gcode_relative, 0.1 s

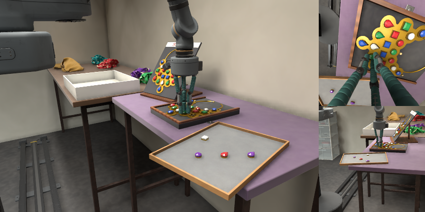R 590 51 41, -1 -1 -100, 51 86 -1, 17. Camera 98 -652 325, 46 84 -30, 87 -49 -3

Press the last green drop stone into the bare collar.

G91 G1 X0.0 Y0.0 Z2.5 A0.0 B0.2 C0.0 S31.6
